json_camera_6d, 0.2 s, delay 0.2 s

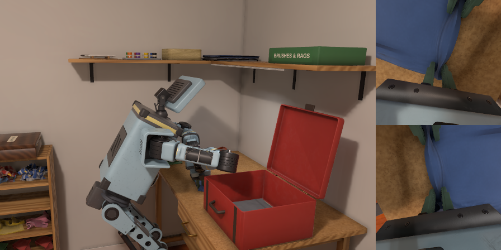R 74 362 1910, 3 88 47, 97 -14 20, 16. L 54 339 2028, 13 99 10, -97 15 -21, 18. Base. Camera 767, 2 -98 -21
{"right": {"position": [0.074, 0.362, 1.910], "rotation": [-0.246, -0.447, 0.860, 0.969, -0.142, 0.203], "gripper": 0.016}, "left": {"position": [0.054, 0.339, 2.028], "rotation": [0.218, 0.067, -0.974, -0.968, 0.145, -0.207], "gripper": 0.018}, "base": [0.000, 0.000, 0.000]}

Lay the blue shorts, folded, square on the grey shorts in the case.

{"right": {"position": [0.078, 0.365, 1.910], "rotation": [-0.246, -0.441, 0.863, 0.969, -0.140, 0.205], "gripper": 0.006}, "left": {"position": [0.059, 0.341, 2.030], "rotation": [0.225, 0.064, -0.972, -0.966, 0.149, -0.214], "gripper": 0.007}, "base": [0.000, 0.000, 0.000]}
